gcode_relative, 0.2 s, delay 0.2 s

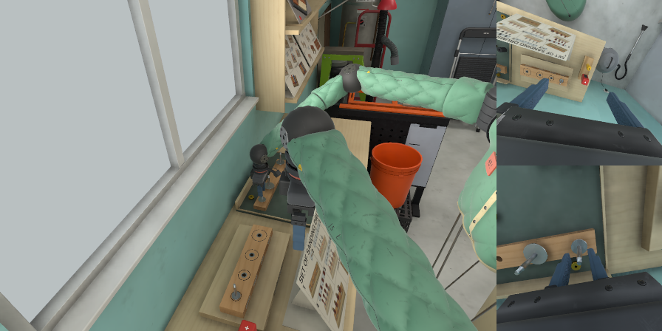R 867 -299 96, 0 0 -100, 5 100 0, 32. L 619 317 584, 0 0 -100, 0 100 0, 110. Base. Camera 581 770 1058, 25 -77 -59, -96 -26 -6

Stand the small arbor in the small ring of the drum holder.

T1 G91 G1 X-0.6 Y0.0 Z-10.3 A0.0 B0.0 C0.0 S32.7
T2 G91 G1 X-0.2 Y0.4 Z0.0
